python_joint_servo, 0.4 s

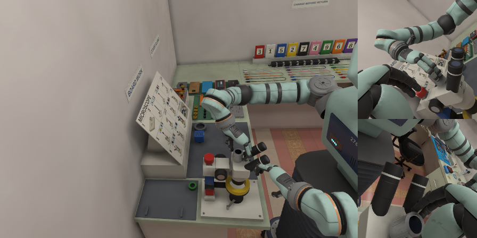R joints 89 34 -42 81 157 -124 -15, 460 -17 1092, 4 0 -100, -64 77 -3, 40, tips 12 13 104, 18 65 105, 3 66 106. L joints 51 78 -16 129 122 -55 8, 420 135 1124, 20 -43 -88, -36 81 -47, 54, tips 12 -6 105, 17 -73 105, 3 -73 105. Torso joints 222. Base. Camera 623 505 1681, 3 -79 -62, -99 5 -12
right.servo_j([1.561, 0.596, -0.734, 1.417, 2.733, -2.165, -0.256])
right.gripper.move(0.040)
right.move_thumb(0.012, 0.013, 0.104)
right.move_index(0.018, 0.065, 0.105)
right.move_middle(0.003, 0.066, 0.106)
left.servo_j([0.892, 1.370, -0.280, 2.243, 2.122, -0.954, 0.145])
left.gripper.move(0.054)
left.move_thumb(0.012, -0.006, 0.105)
left.move_index(0.017, -0.073, 0.105)
left.move_middle(0.003, -0.073, 0.105)
torso.move(0.222)
base.move(0.000, 0.000, 0.000)

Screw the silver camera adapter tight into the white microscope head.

right.servo_j([1.556, 0.607, -0.731, 1.439, 2.703, -2.141, -0.233])
right.gripper.move(0.029)
right.move_thumb(0.012, 0.018, 0.104)
right.move_index(0.018, 0.060, 0.105)
right.move_middle(0.003, 0.060, 0.106)
left.move_thumb(0.013, -0.006, 0.105)
left.move_middle(0.003, -0.072, 0.105)
